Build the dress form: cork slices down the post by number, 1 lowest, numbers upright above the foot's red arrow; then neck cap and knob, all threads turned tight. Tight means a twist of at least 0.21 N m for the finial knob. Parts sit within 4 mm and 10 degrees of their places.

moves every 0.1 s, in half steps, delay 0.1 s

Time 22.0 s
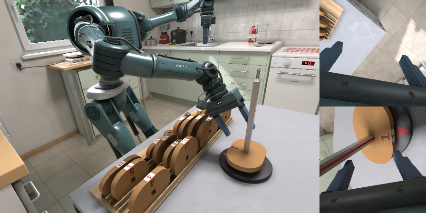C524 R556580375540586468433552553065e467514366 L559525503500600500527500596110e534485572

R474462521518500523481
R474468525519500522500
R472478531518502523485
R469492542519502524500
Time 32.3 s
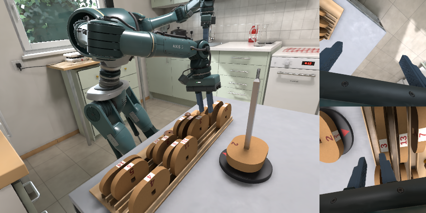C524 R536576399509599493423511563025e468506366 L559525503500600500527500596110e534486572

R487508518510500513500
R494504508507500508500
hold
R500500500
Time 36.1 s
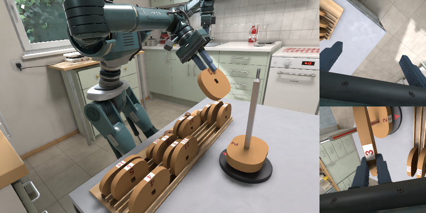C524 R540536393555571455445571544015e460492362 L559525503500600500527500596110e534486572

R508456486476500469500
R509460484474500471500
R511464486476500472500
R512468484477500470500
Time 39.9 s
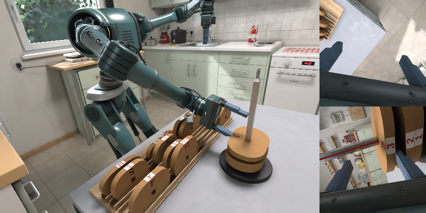C524 R559578373575525439480597515081e471519369 L559525503500600500527500596110e534486572

R468494523504500505492
R458482519510500513500
R454472505517500520491
R444478481522500527500
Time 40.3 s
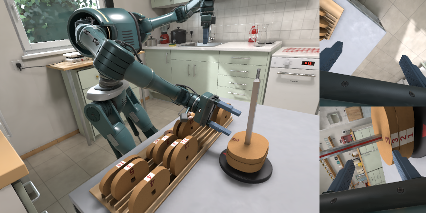C524 R551575376573536441472593522066e465515365 L559525503500600500527500596110e534486572

R436490459524500531493e423450462
R431496448524500531500
R430498447524500531493
R428500449524500531500
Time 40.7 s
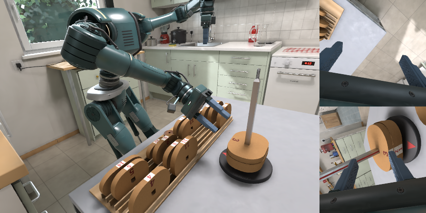C524 R537573367562560449453580537052e448505358 L559525503500600500527500596110e534486572

R430498447524500531493
R428496449524500531500
R428496449524502531493
R430496450524502531500
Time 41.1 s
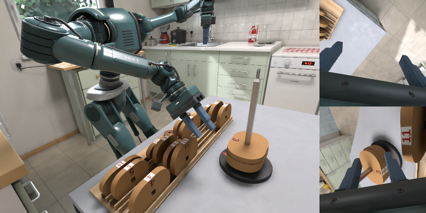C524 R522573356546580461438560550038e430502356 L559525503500600500527500596110e534486572

R430496450526500532493
R427494450527500530500
R426494452526500529493
R428498453524500531500
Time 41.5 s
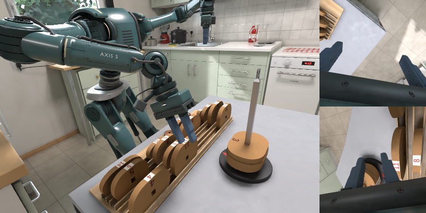C524 R509572347530592476429539559026e419502357 L559525503500600500527500596110e534486572

R432504454524500531500
R440520460524500531500
R448534469522500527500
R461538478516500522500
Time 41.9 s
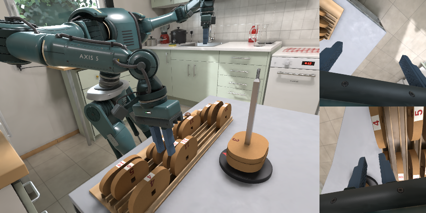C524 R495574338510599493423512563024e419502357 L559525503500600500527500596110e534486572

R474532485511500516500
R487518490506500509500
R495506496
hold
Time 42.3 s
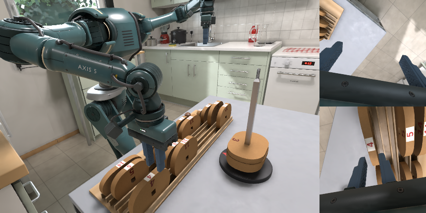C524 R491579335500600500423500564024e422502357 L559525503500600500527500596110e534486572

hold
R500516500
R500534503
R500542503
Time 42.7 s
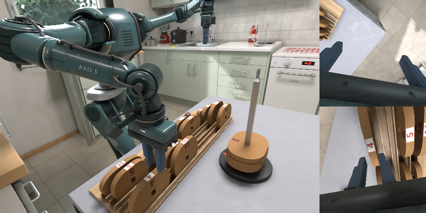C524 R491582335500600500423500564024e423502356 L559525503500600500527500596110e534486572

R500536500
R500520500
hold
hold
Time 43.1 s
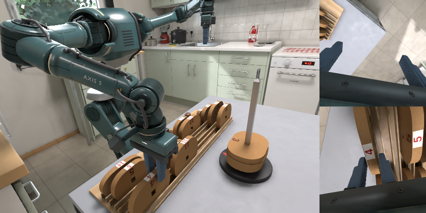C524 R491587336500600500423500564024e425503356 L559525503500600500527500596110e534486572

R500500500500500500476
hold
hold
hold
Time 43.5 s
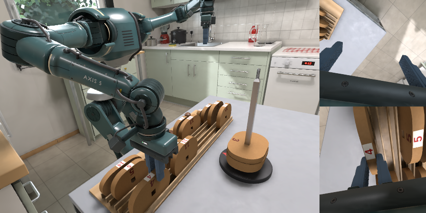C524 R491587336500600500423500564015e425503356 L559525503500600500527500596110e534486572

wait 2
R500476500
R502450501
R512430507495500494500
R524426515488500486500
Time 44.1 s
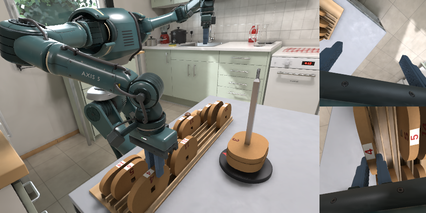C524 R491581336500600499423501564015e422502357 L559525503500600500527500596110e534486572

R538428523481500476500
R548436529477500470500
R554440531476498469500
R556438532476498469500
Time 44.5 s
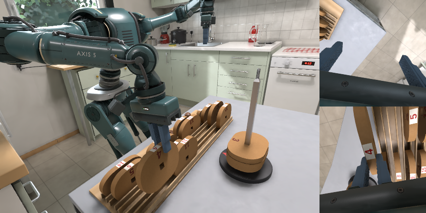C524 R499566341518597485425523562015e416502358 L559525503500600500527500596110e534486572

R553438532476500469500
R553436532476500469500
R552438534476500469500
R553436532474500468500
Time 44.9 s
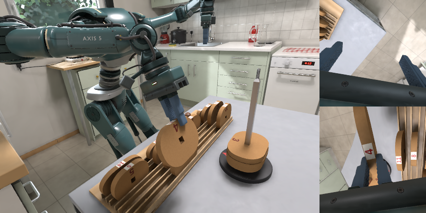C524 R511553347538587469433549555015e415502358 L559525503500600500527500596110e534486572

R552436534474500468500
R552434534476498469500
R552434534476498469500e531486496 Le499500502
R550434533474500468500e537482498
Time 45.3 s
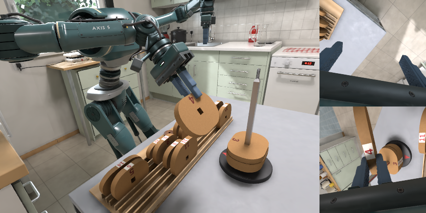C524 R523538355558567453448574542015e420500357 L559525503500600500527500596110e534486572

R549432534474500468500
R551436536474500471500
R552442534474500471500
R556452532476500469500
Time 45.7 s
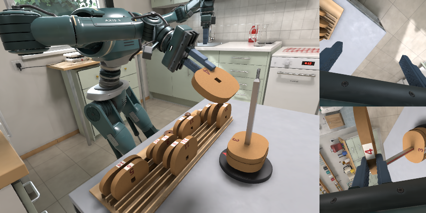C524 R532526362569546444464589528015e431496356 L559525503500600500527500596110e534486572

R564468531474500468500
R574484531474500468500
R580506533476498469500e600500517
R578520529478498473500e599510525
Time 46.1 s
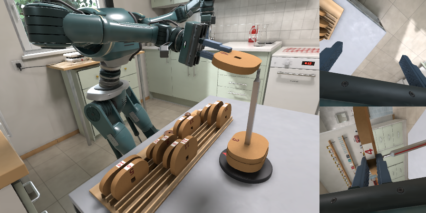C524 R546520368576519438485598511015e449496358 L559525503500600500527500596110e534486572

R563520522481500478500
R544516518488500486500
R523508510494500491500
hold
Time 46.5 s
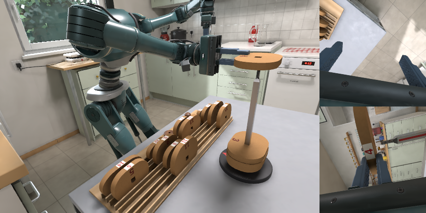C524 R558524373578501437499600500015e462499362 L559525503500600500527500596110e534487572

hold
hold
R499516502
R500534503
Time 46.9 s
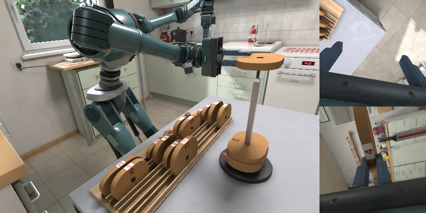C524 R559525373578500437500600499015e462499362 L559525503500600500527500596110e534487572

R502550501
R500556500
R498562499e512524507
R500564500e514524508
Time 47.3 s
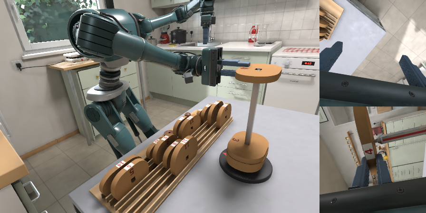C524 R559535373578500437500600499015e464504364 L559525503500600500527500596110e534486572

R499572502e517526510
R500574500502500501540e519532512
R500572500500500500540e522530514
R498572499500500503540
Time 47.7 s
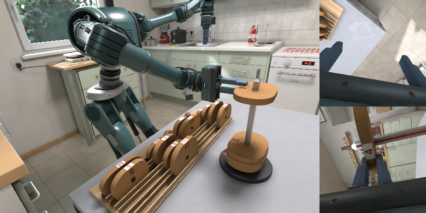C524 R559550373578500437500600500020e469510366 L559526503500600500527500596110e534486572

R500576500506500509540
R500582500514500515533
R500576503515500516500
R499566502512500517500
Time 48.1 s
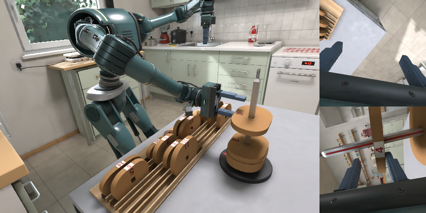C524 R559566373578509438493600505056e470517368 L559525503500600500527500596110e534486572

R500552500510500513500e507510508
R500536500507500508500e508502506
R499520502504500505500e505502504
hold
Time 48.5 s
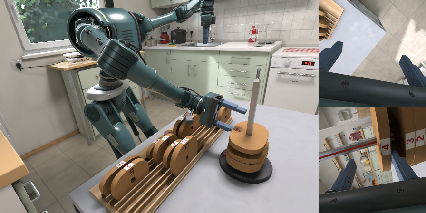C524 R559576373577519438485598511066e472518370 L559525503500600500527500596110e534486572

hold
R483498512
R467496528503500502495
R452488537509500512500
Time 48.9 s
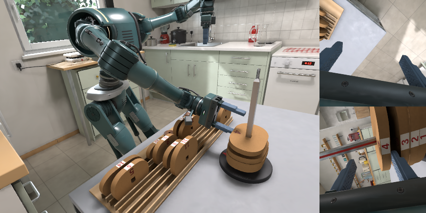C524 R556576375576520438484598512066e470518369 L559525503500600500527500596110e534486572

R448478536517500520493
R440480523522500527500e459460472
R435488506523500530496e448458469
R429500484524500531500e430464467
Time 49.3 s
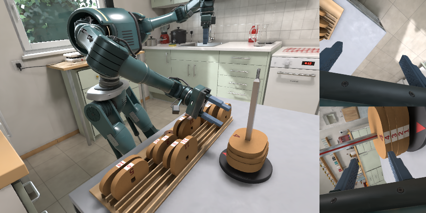C524 R545572381572538442470592524053e462511363 L559525503500600500527500596110e534486572

R426510469524500531496e417466467
R424514458524502531500
R422516457524500531495
R422514457524500528500
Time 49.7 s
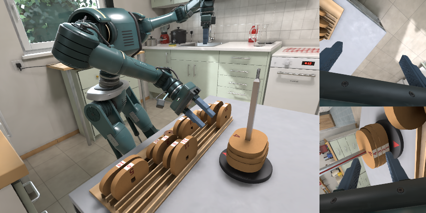C524 R529574374560563450451578539045e443505357 L559525503500600500527500596110e534486572

R421512458524500528496
R423512460524500531500
R423512460524500531496
R423514460524502531500
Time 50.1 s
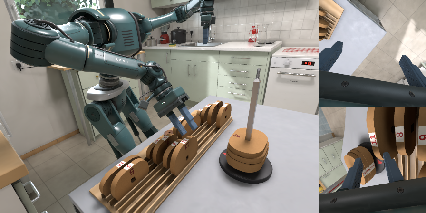C524 R513577366545581463436558551036e424503356 L559525503500600500527500596110e534486572

R422512461524502531496
R423510460523500530500
R420510460523500530496
R420510460524500531500
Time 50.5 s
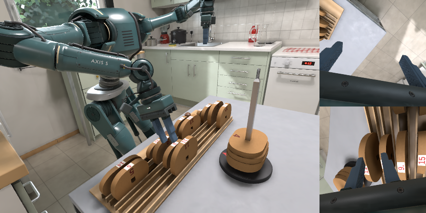C524 R497579357526594478427534559028e411504359 L559525503500600500527500596110e534486572

R422510461526500529497
R431508466522500527500
R439506472518500523500
R456504479512500517500
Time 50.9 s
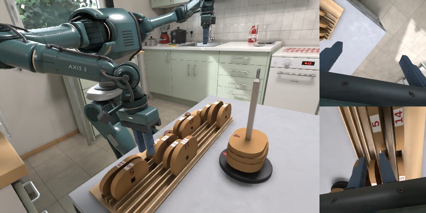C524 R481581350507600495423509563025e406504360 L559525503500600500527500596110e534486572

R471502486509500512500
R486502495
hold
R500500500
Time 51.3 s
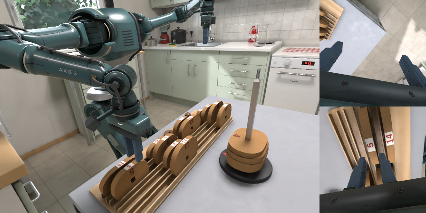C524 R476581347500600500423500564025e405504361 L559525503500600500527500596110e534486572

hold
R500502500
R500518500
R500532500
R501538498
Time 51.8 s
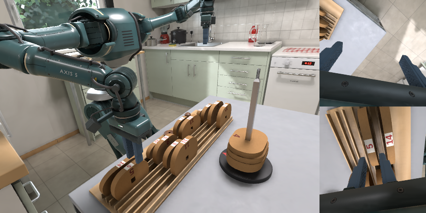C524 R476584347500600500423500563025e407504360 L559525503500600500527500596110e534486572

R500534500
R500520500
R500508500
hold
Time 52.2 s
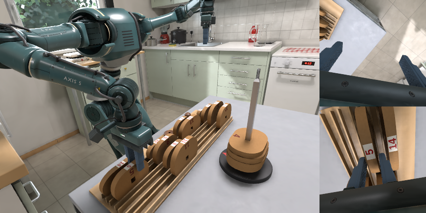C524 R476589347500600500423500564025e408504360 L559525503500600500527500596110e534486572

R500500500500500500475
hold
hold
hold
